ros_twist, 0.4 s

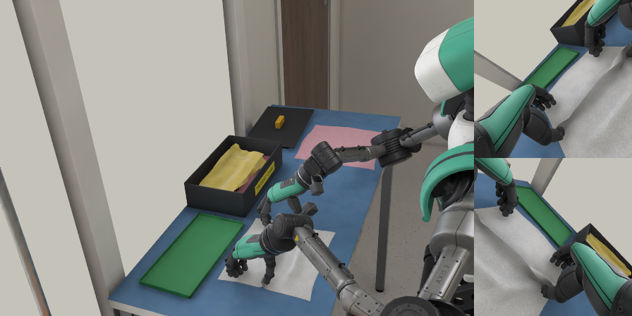R 514 54 17, 6 2 -100, 97 24 6, 50, tips 15 15 124, 21 79 125, 4 79 126, -13 80 122, -27 82 109. L 508 248 17, 7 -1 -100, -97 24 -7, 50, tips 15 -14 124, 21 -79 126, 4 -79 125, -13 -80 121, -28 -82 109. Base. Camera 111 1100 849, 38 -78 -49, -92 -40 -8

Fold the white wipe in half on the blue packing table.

right_twist: {linear: {x: -0.005, y: 0.002, z: 0.008}, angular: {x: 0.00, y: 0.00, z: 0.00}}
right_gripper: {position: 0.037}
right_thumb: {thumb_x: 0.001, thumb_y: 0.018, thumb_z: 0.000}
right_index: {index_x: 0.000, index_y: -0.022, index_z: 0.000}
right_middle: {middle_x: 0.000, middle_y: -0.019, middle_z: 0.000}
right_ring: {ring_x: 0.000, ring_y: -0.022, ring_z: 0.000}
right_little: {little_x: 0.000, little_y: -0.022, little_z: 0.000}
left_twist: {linear: {x: -0.005, y: -0.001, z: 0.008}, angular: {x: 0.00, y: 0.00, z: 0.00}}
left_gripper: {position: 0.037}
left_thumb: {thumb_x: -0.003, thumb_y: -0.025, thumb_z: 0.001}
left_index: {index_x: 0.000, index_y: 0.017, index_z: 0.000}
left_middle: {middle_x: 0.000, middle_y: 0.019, middle_z: 0.000}
left_ring: {ring_x: 0.000, ring_y: 0.019, ring_z: 0.000}
left_little: {little_x: 0.002, little_y: 0.019, little_z: 0.000}
cmd_vel: {linear: {x: 0.000, y: 0.000}, angular: {z: 0.000}}
